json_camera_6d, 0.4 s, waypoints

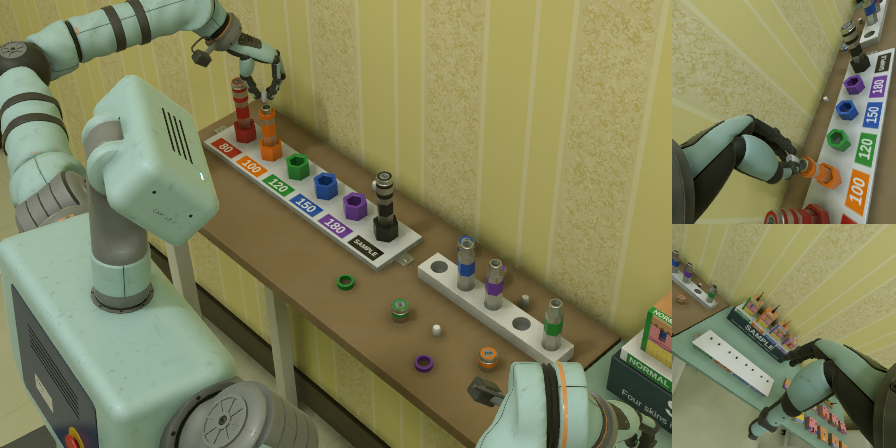R 252 233 1073, 5 74 67, 82 -41 39, 81, tips 13 -10 103, 18 89 104, 3 90 105. L -120 -220 1865, 5 74 67, -98 17 -12, 7, tips 13 -29 105, 20 -49 106, 6 -49 105. Base. Camera 1237, -5 -74 -67
{"right": {"position": [0.252, 0.233, 1.073], "rotation": [-0.567, -0.536, 0.625, 0.822, -0.412, 0.393], "gripper": 0.081, "thumb": [0.013, -0.010, 0.103], "index": [0.018, 0.089, 0.104], "middle": [0.003, 0.090, 0.105]}, "left": {"position": [-0.120, -0.220, 1.865], "rotation": [0.206, 0.646, -0.735, -0.977, 0.173, -0.122], "gripper": 0.007, "thumb": [0.013, -0.029, 0.105], "index": [0.020, -0.049, 0.106], "middle": [0.006, -0.049, 0.105]}, "base": [0.000, 0.000, 0.000]}

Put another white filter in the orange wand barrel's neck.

{"right": {"position": [0.251, 0.234, 1.072], "rotation": [-0.567, -0.538, 0.624, 0.822, -0.412, 0.393], "gripper": 0.081, "thumb": [0.013, -0.010, 0.103], "index": [0.018, 0.089, 0.104], "middle": [0.003, 0.090, 0.105]}, "left": {"position": [-0.120, -0.219, 1.869], "rotation": [0.209, 0.650, -0.731, -0.977, 0.175, -0.124], "gripper": 0.005, "thumb": [0.013, -0.031, 0.104], "index": [0.020, -0.047, 0.105], "middle": [0.006, -0.048, 0.105]}, "base": [0.000, 0.000, 0.000]}
